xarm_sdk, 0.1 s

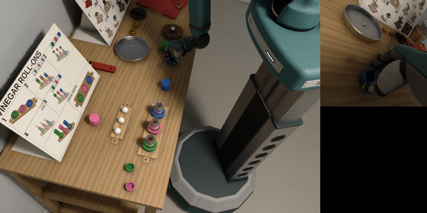R 252 -330 22, 0 0 -100, 47 -88 0, 23, tips 15 27 124, 25 66 126, 6 65 125. Base. Camera 577 514 987, -18 -52 -84, -97 22 8
arm.set_servo_cartesian([251.9, -329.6, 21.6, 180.0, 0.0, 27.9])
arm.set_gripper_position(206)
arm.move_thumb(14.7, 26.8, 124.4)
arm.move_index(24.7, 65.5, 125.8)
arm.move_middle(6.4, 64.5, 124.6)
base.move(0.0, 0.0, 0.0)

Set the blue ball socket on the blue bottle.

arm.set_servo_cartesian([251.9, -329.7, 25.5, 180.0, 0.0, 27.9])
arm.set_gripper_position(75)
arm.move_thumb(16.8, 42.8, 120.4)
arm.move_index(22.4, 55.7, 123.0)
arm.move_middle(5.6, 58.7, 123.1)
base.move(0.1, 0.0, 0.0)
